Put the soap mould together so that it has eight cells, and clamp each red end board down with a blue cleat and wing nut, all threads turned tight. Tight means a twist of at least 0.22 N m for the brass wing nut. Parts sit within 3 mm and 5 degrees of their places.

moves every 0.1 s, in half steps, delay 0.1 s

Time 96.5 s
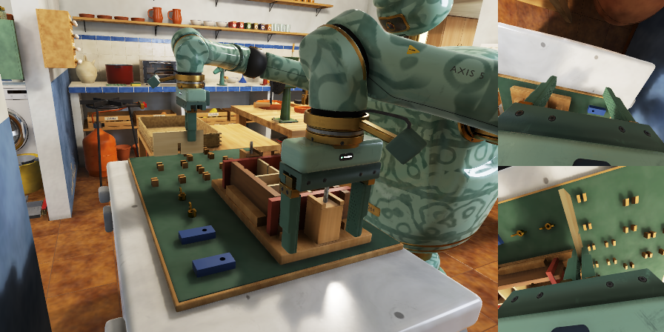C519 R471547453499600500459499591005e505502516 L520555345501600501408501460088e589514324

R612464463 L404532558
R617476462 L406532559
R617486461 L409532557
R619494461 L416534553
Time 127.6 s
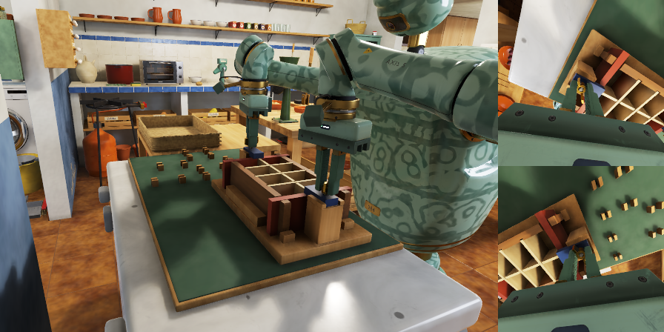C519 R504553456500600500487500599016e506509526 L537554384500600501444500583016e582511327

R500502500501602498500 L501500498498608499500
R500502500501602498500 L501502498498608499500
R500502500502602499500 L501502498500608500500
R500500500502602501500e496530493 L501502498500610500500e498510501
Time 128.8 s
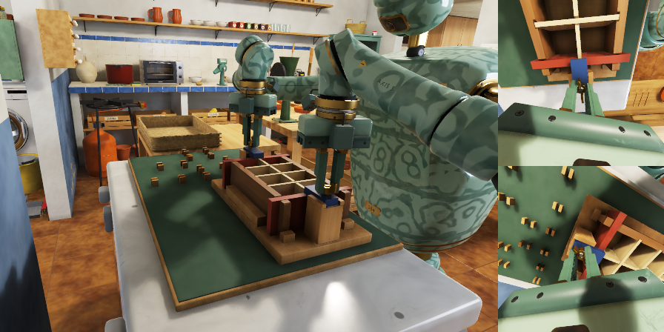C519 R504553456500600500584500446016e504525523 L537554384500600500599500511016e579524329

hold
hold
R500500500500498500535 L499502496498498499535
hold
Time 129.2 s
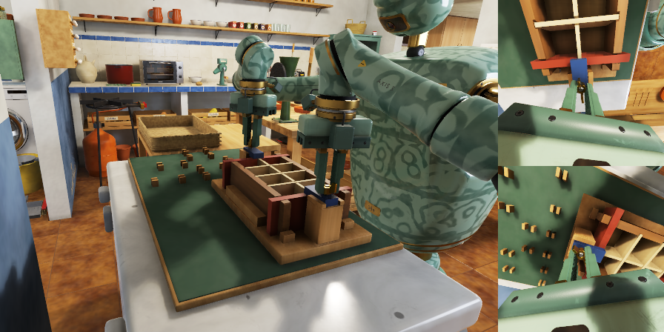C519 R504553456500600500583500444021e504525523 L537554384500600500599500511034e579524329

hold
R502500501500500500500 L501498502
R502498501500492500500 L503498503499492502500
R500498500500450500500 L502498501499450502500
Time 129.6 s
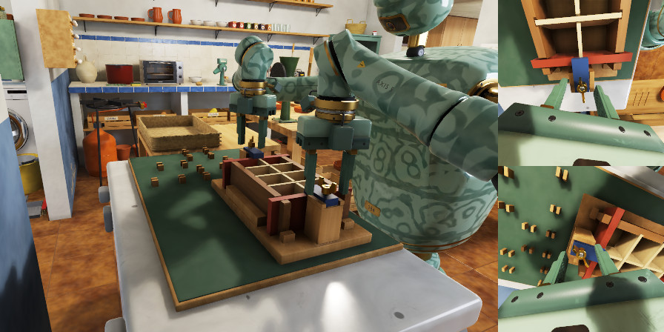C519 R504554456500600500584499446051e504525523 L537555384500600500599500514051e579524329

R500500500500406500500 L502498501500406500500
R502500501500386500500 L502498501502386501500
R501498502500382500500 L502498501499382502500
R502498501498384499500 L502498501499384502500
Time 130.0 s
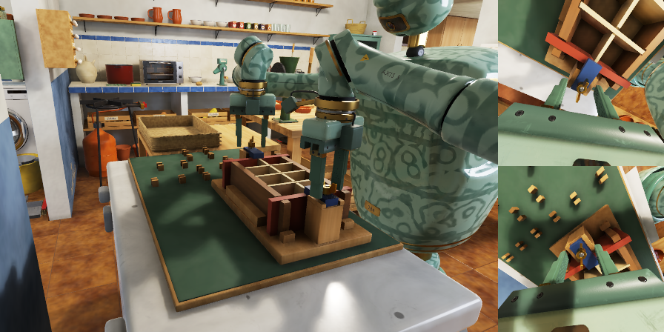C519 R504554456501600501597499524051e504518525 L537555384500600500559500581051e581515328

R502498501498384499500 L501498502500384500500
R502498501499384502500 L502498501500384500500
R502498501499382502500 L500498500499382502500
R502498501500382500500 L502498501499382502500
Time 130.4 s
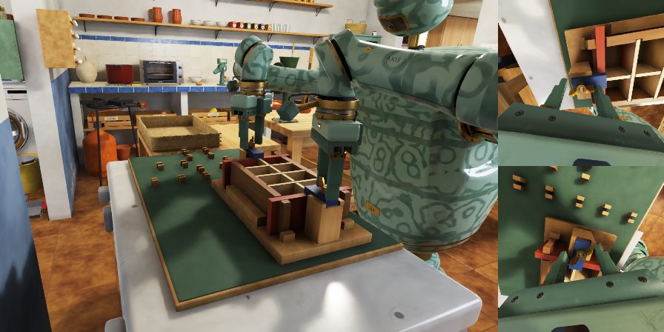C519 R504554456500600501542499591051e505512526 L537555384500600500473500596051e583507327

R500500500498384499500 L502498501500384500500
R500500500498384499500 L502500501500384500500
R501498502500382500500 L501500502499384502500
R502498501500384500500 L501498502499384502500
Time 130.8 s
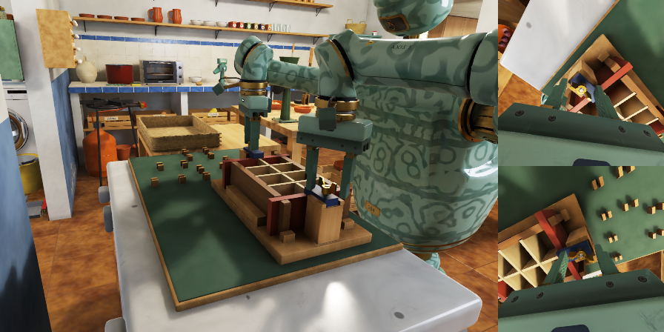C519 R504554456500600501455499589051e506507527 L537555384500600500408500539051e585499328

R500498500498384501500 L502498501500384500500
R500498500498382501500 L500498500500382500500
R502500501500382500500 L499498502500382500500
R502498501500382500500 L502498501500384500500
